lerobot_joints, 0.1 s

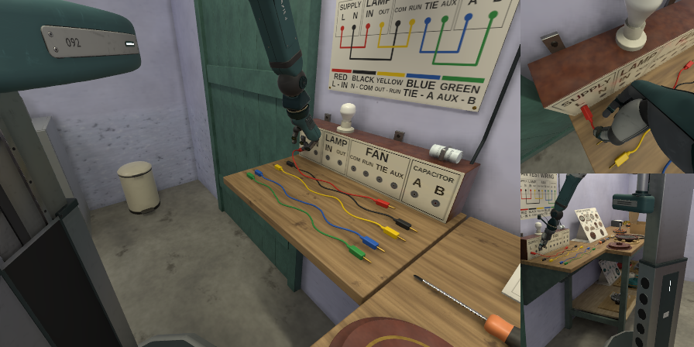R joints -44 73 80 4 83, 490 462 74, -24 60 -77, 78 -35 -52, 12, tips 15 28 124, 15 66 125, 7 44 74. Torso joints 860. Base. Camera 339 -325 368, 2 89 -45, 100 -3 -2
{"j1.pos": -43.8, "j2.pos": 73.3, "j3.pos": 79.6, "j4.pos": 4.4, "j5.pos": 82.8, "grip.pos": 12, "thumb_x.pos": 15.1, "thumb_y.pos": 28.1, "thumb_z.pos": 124.3, "index_x.pos": 15.1, "index_y.pos": 65.8, "index_z.pos": 125.3, "middle_x.pos": 6.7, "middle_y.pos": 43.7, "middle_z.pos": 74.0, "t1.pos": 860.5, "forward.pos": 0.0, "left.pos": 0.0, "turn_left.pos": 0.0}

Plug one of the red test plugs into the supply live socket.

{"j1.pos": -43.9, "j2.pos": 72.8, "j3.pos": 81.9, "j4.pos": 0.1, "j5.pos": 73.9, "grip.pos": 12, "thumb_x.pos": 14.6, "thumb_y.pos": 28.4, "thumb_z.pos": 124.4, "index_x.pos": 15.3, "index_y.pos": 66.0, "index_z.pos": 125.0, "middle_x.pos": 6.6, "middle_y.pos": 43.8, "middle_z.pos": 74.3, "t1.pos": 860.5, "forward.pos": 0.1, "left.pos": 0.0, "turn_left.pos": 0.0}
